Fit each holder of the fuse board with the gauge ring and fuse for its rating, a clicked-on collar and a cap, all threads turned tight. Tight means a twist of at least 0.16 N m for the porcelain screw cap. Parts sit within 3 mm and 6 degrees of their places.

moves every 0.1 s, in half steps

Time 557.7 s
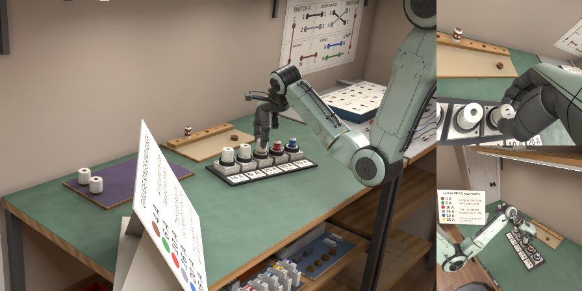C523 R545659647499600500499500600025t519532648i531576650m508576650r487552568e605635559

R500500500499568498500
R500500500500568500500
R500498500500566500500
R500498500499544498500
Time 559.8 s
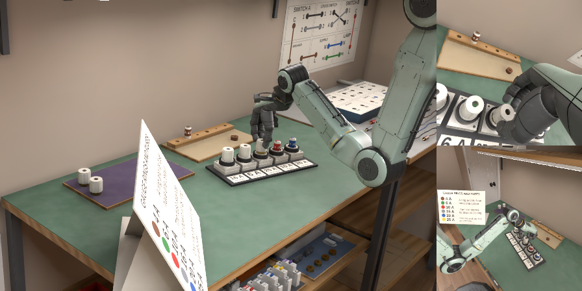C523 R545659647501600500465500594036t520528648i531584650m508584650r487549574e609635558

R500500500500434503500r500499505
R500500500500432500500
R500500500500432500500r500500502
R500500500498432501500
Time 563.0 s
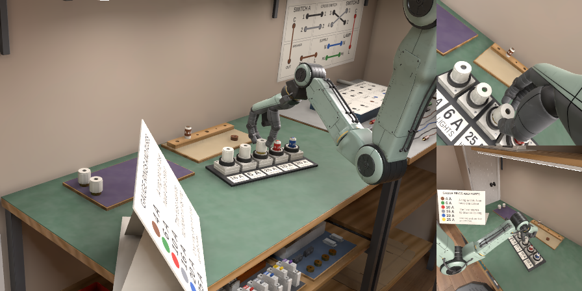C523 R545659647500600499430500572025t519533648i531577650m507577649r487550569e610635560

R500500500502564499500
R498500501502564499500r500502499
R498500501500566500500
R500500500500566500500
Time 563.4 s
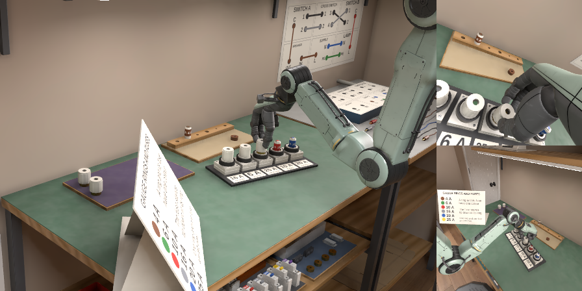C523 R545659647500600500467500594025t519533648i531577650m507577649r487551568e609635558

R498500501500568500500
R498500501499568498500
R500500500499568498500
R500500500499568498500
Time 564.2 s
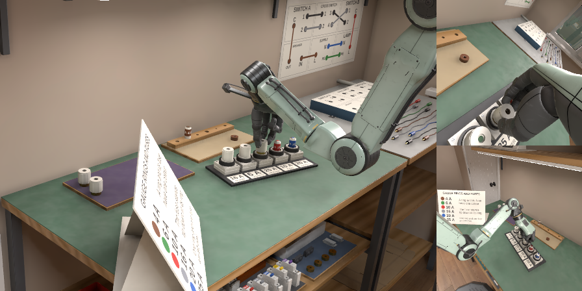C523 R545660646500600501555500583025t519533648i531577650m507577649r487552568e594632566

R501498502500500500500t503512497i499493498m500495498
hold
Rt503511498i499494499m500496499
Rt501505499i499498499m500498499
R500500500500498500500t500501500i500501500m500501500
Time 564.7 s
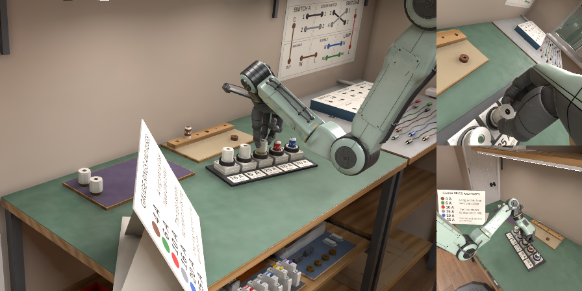C523 R545659647500600501555499583027t519531649i531577650m507577650r487552568e594632566

R500500500500494500500t500500499
R500500500500488500500t500499500i500501500m500501500
R500500500500468500500i500501500m500501500
R500500500500444500500t500498500i500502500m500502500
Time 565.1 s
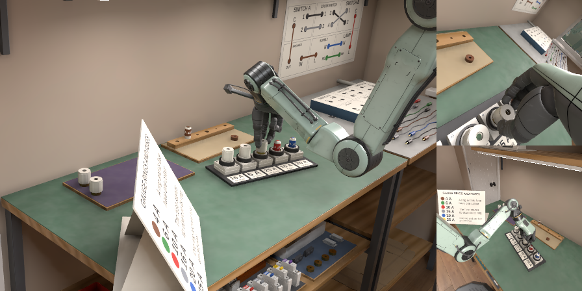C523 R545659647500600500544499590030t519530649i531579650m507579650r487552568e597633565

R502500499500432500500t500497500i500503500m500503500
R502500499500428500500t500498500i500503500m500503500r500499501
R500500500500428500500t501500500i500503500m500503500r500498505
R500500500500430500500r500499506
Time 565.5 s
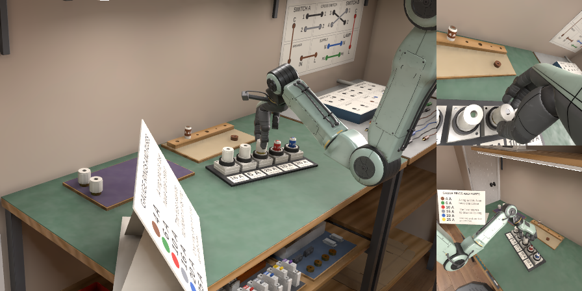C523 R545659647501600500491500600036t519528648i531582650m507582650r487551569e606635559

R500502500500432503500m501501500r500499506
R500502500500432503500r500499506
R502500499501432502500r500498505
R502500499500432500500r500499504
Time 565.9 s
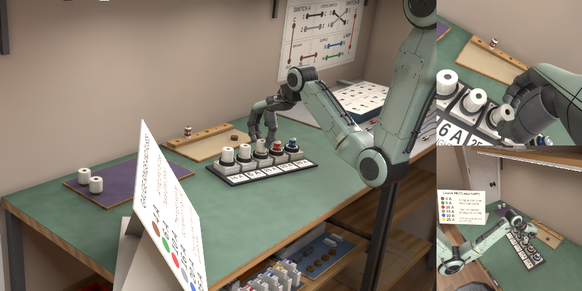C523 R545659647500600501442500582036t519528648i531583650m508583650r487549577e610635558

R500500500498432501500
R498500501498432501500
R500500500498430501500
R500500500498430501500
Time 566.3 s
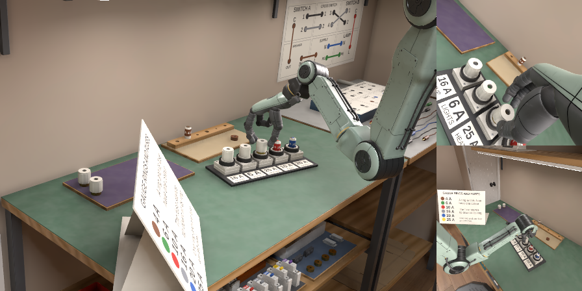C523 R545659647500600501409499541036t519528648i531583650m508583650r487549579e608634566

R500500500499430498500
R500500500499430498500
R500500500497430500500
R500500500497430500500
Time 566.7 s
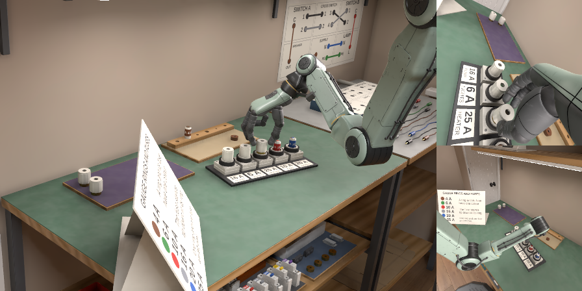C523 R545659646500600501401500488036t519528648i531583650m508583650r487549579e605630579

R500500500498448501500
R500500500500478500500
R502500499499496498500
hold
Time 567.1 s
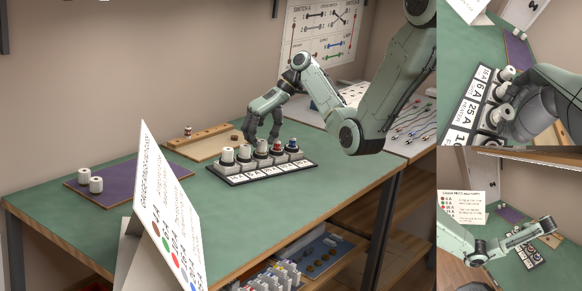C523 R545660647500600500406500465036t519528648i531583650m508583650r487549579e602627586

hold
Rt500503500i500496500m500496500
Rt500504500i500495500m500495500
R499500498500502500500t500504500i500495500m500495500
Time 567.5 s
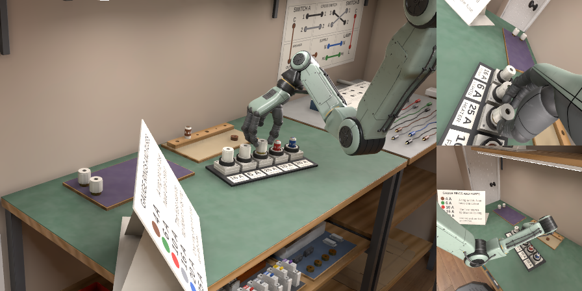C523 R545660647500600500406500465031t520530648i531580650m508580650r487549579e602627586

Rt500504500i500495500m500495500
R500500500500502500500t500499500i500495500m500495500
R500500500500504500500i500498500m500500499
R500500500500510500500t501508498i499497499m500497498r500500499
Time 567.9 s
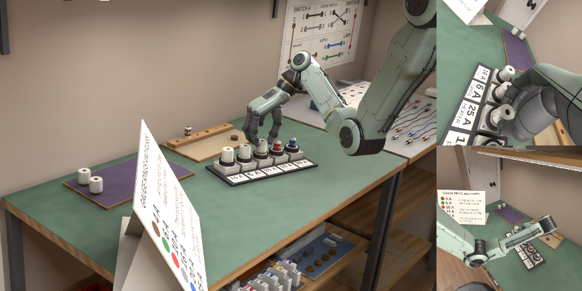C523 R545659646500600500405500467028t519530649i531577650m508577650r487549579e602628585

R502500499500520500500t501517496i499495498m499494497r500500496
R503500500500538500500t502518496i499494498m499492498
R500500500500556500500t502513497i499495498m499494498r500500496
R499500498502564499500i499494498r500500497
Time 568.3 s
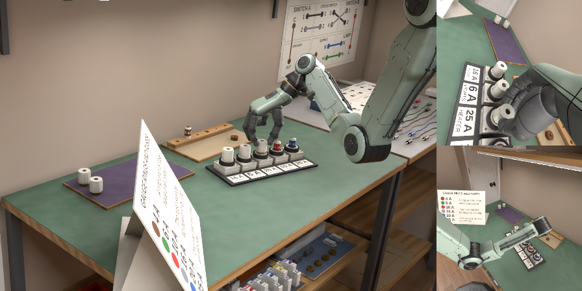C523 R545660647500600499400500495025t519533648i531577650m508577650r487549575e605631578

R500500500502566499500t502514497i498493498m500493498r500500497
R500500500501568502500t502516496i498492498m500492497r500501497
R500500500501568502500t502518496i498491498m500491497r500501497
R500500500502568499500t502518495r500501497
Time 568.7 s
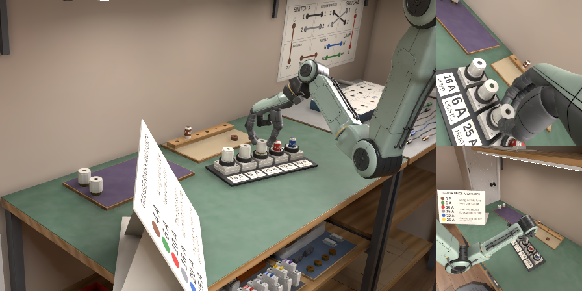C523 R545660647499600500411500545025t519533648i530577650m508577650r487550571e609634565

R500500500502568499500r500501497
R500500500500568500500i499491497
R500500500500566500500
R500500500500566500500r500501499
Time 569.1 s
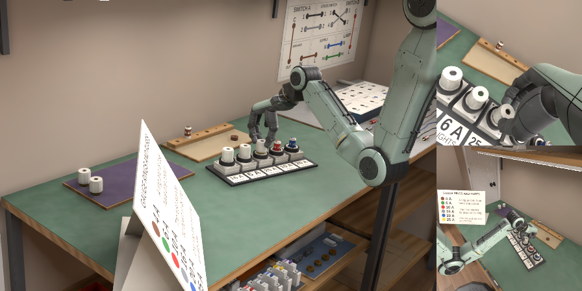C523 R545660647500600500445500584025t519533648i531576650m508577650r487551568e610635558

R500500500502566499500
R500500500502564499500
R500500500500566500500
R500500500500568500500
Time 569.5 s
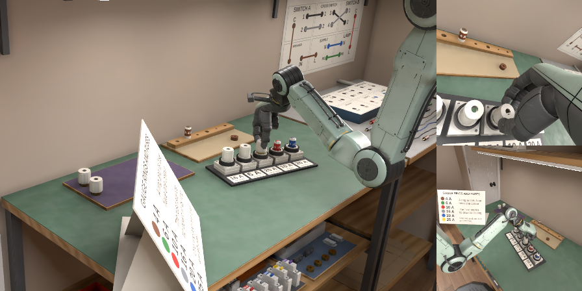C523 R545660647500600500493500600024t519533648i531576650m508577650r487551568e606635558

R500498500500568500500
R501498502499568498500
R501500502499568498500
R500498500500556500500
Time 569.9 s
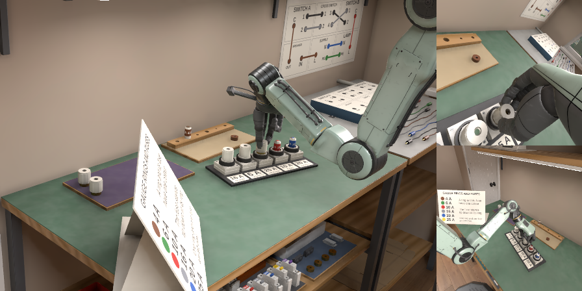C523 R545660647500600501545500589025t519533648i531576650m508576650r487551568e597633565

R500498500500528500500
hold
hold
Rt502515496i499493498m500493497
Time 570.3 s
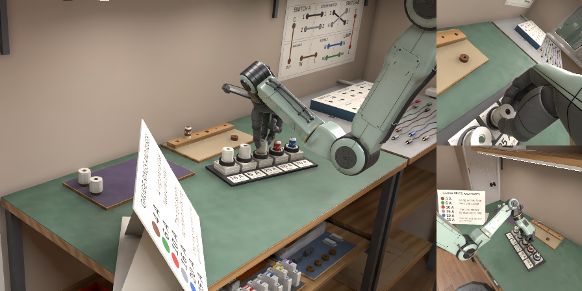C523 R545660647500600501555499583025t519533648i531576650m508577650r487551568e594632566

R500498500500496500500t501506499i500497499m500497499
R500498500500492500500t500499500i500501500m500501500
R500498500500484500500
R500500500500462500500t500499500i500501500m500501500
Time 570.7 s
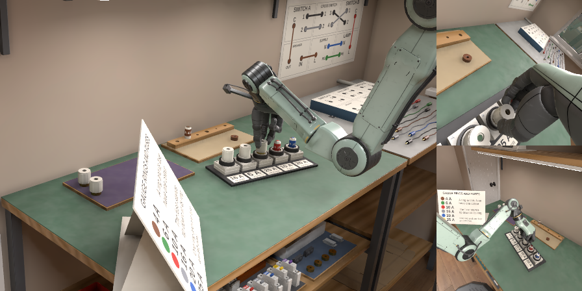C523 R545660647500600501550499587028t519531649i531578650m508578650r487551568e595632565

R500500500500440500500i500501500m500501500
R502500499500432500500t499498500i500503500m500503500
R502500499500430500500t499496500i500503500m500504500
R500500500500430503500
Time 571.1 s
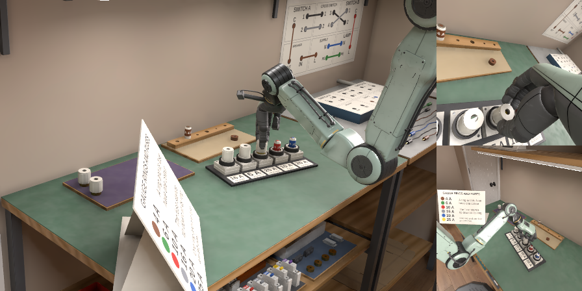C523 R545660647501600500502500600033t519529649i531580650m508581650r487551568e605635560

R500502500500430503500t500499500i500503500m500503500r500498505
R500502500500430500500t501501500r500497508
R500500500500432500500r500497508
R500500500500434503500r500499506
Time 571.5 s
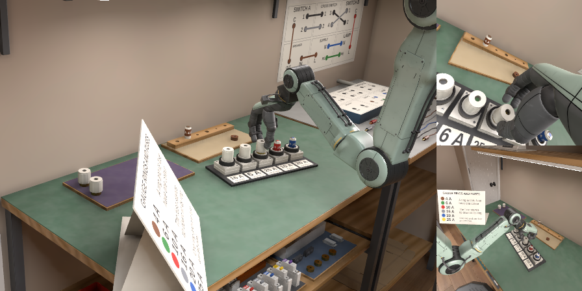C523 R545660647501600500451500587037t519528649i531583650m508584650r487548575e609635558

R500500500500434503500r500500504
R500500500500432500500
R500500500500430500500r500500502
R502500499498430501500
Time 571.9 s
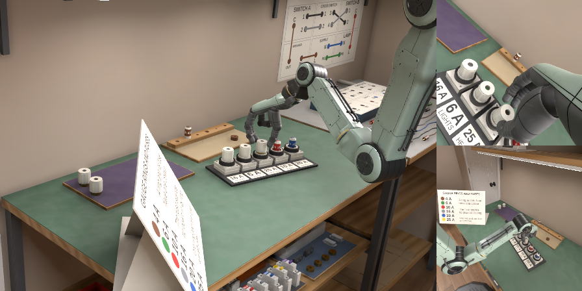C523 R545660646500600501414500550036t519528649i531583650m508584650r487548579e609635564

R501500502498430501500
R501500502499430498500
R500500500499430498500
R500500500497430500500
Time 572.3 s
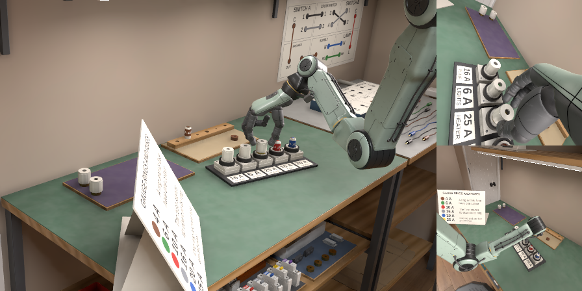C523 R545660647500600501400500498036t519528649i531583650m508584650r487548580e605631576

R500500500497432500500
R500500500499454498500
hold
hold
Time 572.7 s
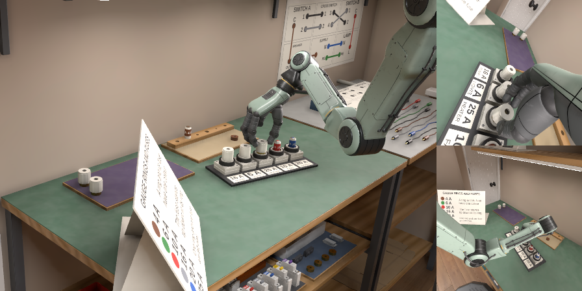C523 R545660647500600500406500465036t519528649i531583650m508584650r487548580e602628586

hold
hold
Rt500503500i499497500m500497500
Rt500505500i499495500m500495500
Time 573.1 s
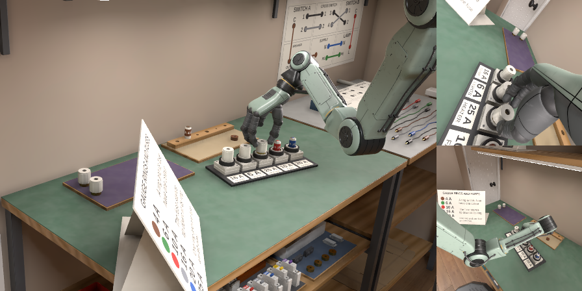C523 R545660647500600500406500465035t519529649i531583650m508583650r487548580e602627586

Rt500505500i500495500m500495500
R502500499500502500500t500499500i500495500m500495500
Rt500499500i501500500m500495500
R500500500500506500500t500501500i500499500m500499500
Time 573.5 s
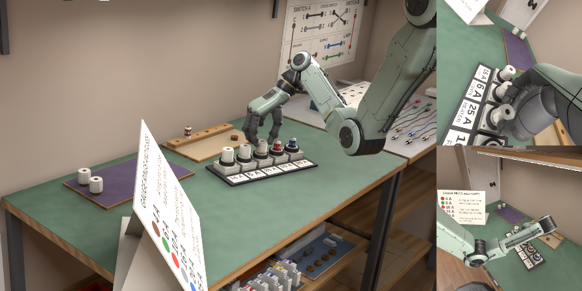C523 R545660647500600500406500466029t519530649i531578650m508578650r487548580e602628585

R500500500500514500500t501509498i499496499m500497498r500500499
R502500499500526500500t501515497i499493498m500494497r500500496
R500500500500544500500t501513497i499494498m500494497
R500500500500560500500t502513497i499494498r500500496
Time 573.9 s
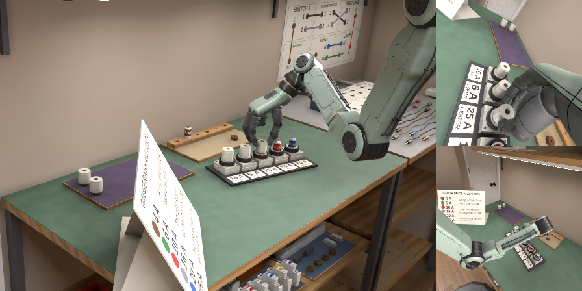C523 R545660647500600500401500487026t519532648i531577650m508577650r487548577e604630580

R500500500501568502500t502515496i499493498m500493497r500500497
R500500500501568502500t503517496i499492498m499492497r500500497
R499500498502568499500t503518495i499491498m499491497r500501497
R499500498502568499500r500501497
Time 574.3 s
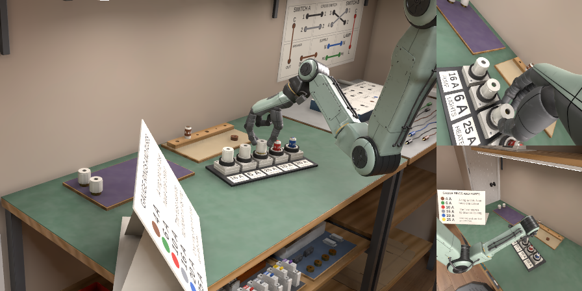C523 R545660647500600499405500532026t519533648i531577650m508577649r487548573e608634567

R500500500501568502500t502518495r500501497
R500500500501568502500m500492497r500501497
R499500498502566499500
R497500500502566499500i498491497r500501498
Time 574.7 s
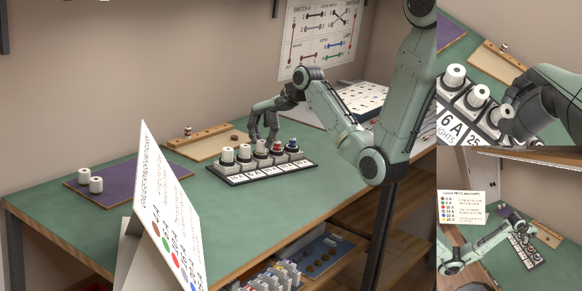C523 R545660647499600500439500579025t519533648i531577650m508577650r487550569e610635558

R498500501500566500500
R500500500500564500500r500502499
R500500500500566497500
R500500500500568497500
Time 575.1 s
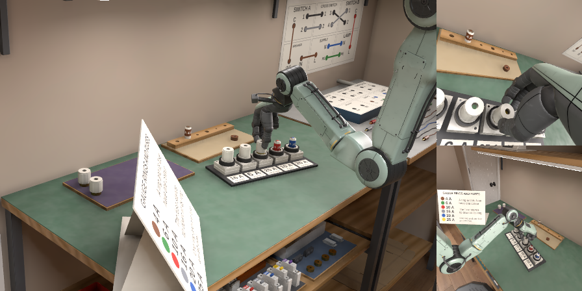C523 R545660647500600500486500599025t519533648i531577650m508577650r487552568e607635558

R498498501500568500500
R500500500500568500500
R500500500499568498500
R498498501499566498500
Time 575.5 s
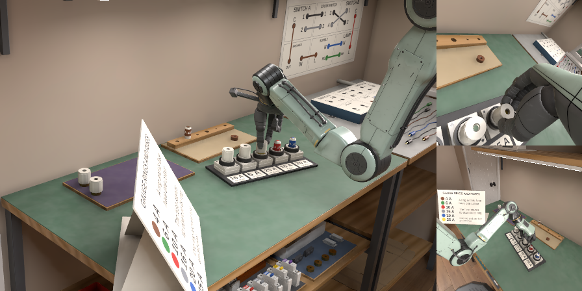C523 R545660646500600500537500593025t519533648i531577650m508577650r487552568e599633563

R498498501500544500500
R500498500500516500500
hold
Rt502514497i499493498m500494498
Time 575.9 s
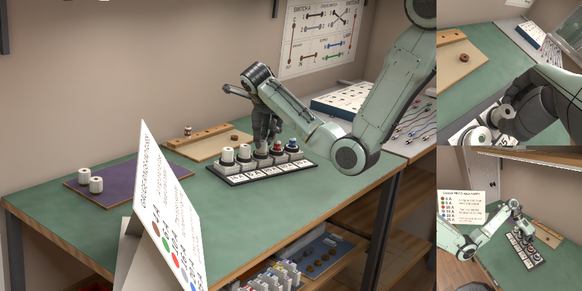C523 R545660646500600501555499583025t519533648i531577650m508577650r487552568e594632566

Rt501510498i499495499m500496499
Rt501504499i500498499m500498499
Rt500501500i500500499m500500499
R500500500500494500500t500500499i500501500m500501500
R500500500500486500500t500499500
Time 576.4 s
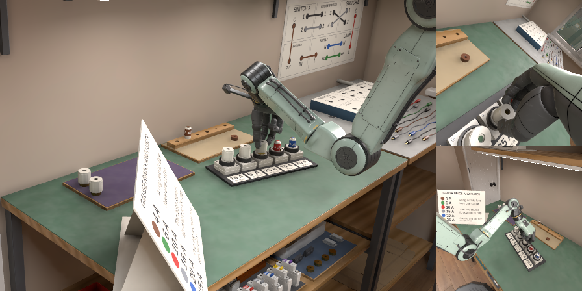C523 R545660647500600500553500585028t519531649i531579649m508578650r487552568e594632566

R500500500500468500500i500501500m500501500
R500500500500444500500t500498500i500502500m500502500
R502500499500432500500t500497500i500503500m500504500
R502500499500430500500t500498500m500503500
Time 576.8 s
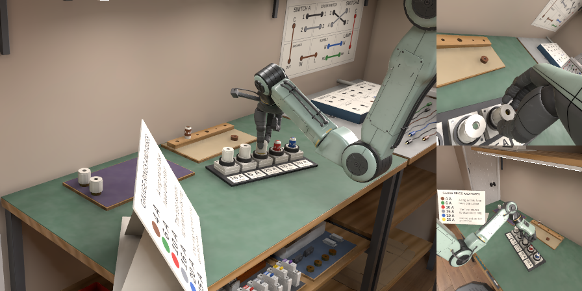C523 R545660647500600500518500598033t519529648i531581650m508581650r487552568e602634561

R500500500500430500500i500502500m500503500r500498504
R500500500501430502500t501501500r500499506
R500500500500430503500i500501500r500499506
R502500499498432501500i500501500r500499506
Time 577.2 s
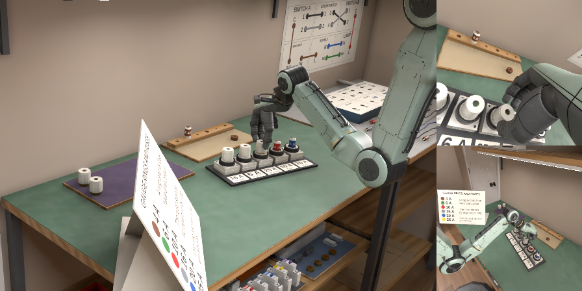C523 R545660647500600500465500594035t519529648i531583650m508583650r487551573e609635557

R502500499500434500500r500498505
R500502500501434502500r500498505
R498502501500432503500
R500500500498430501500
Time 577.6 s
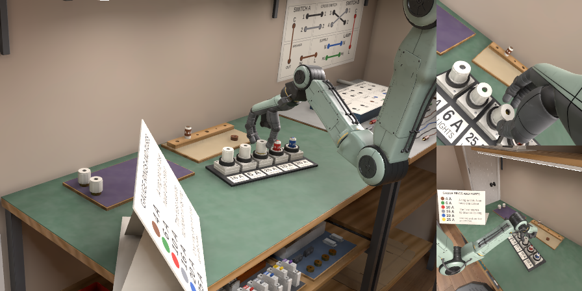C523 R545660646500600501423500564035t520529648i531583650m508583650r487548579e610635561

R501500502500430500500
R501500502500430500500
R500500500497430500500
R500500500497430500500
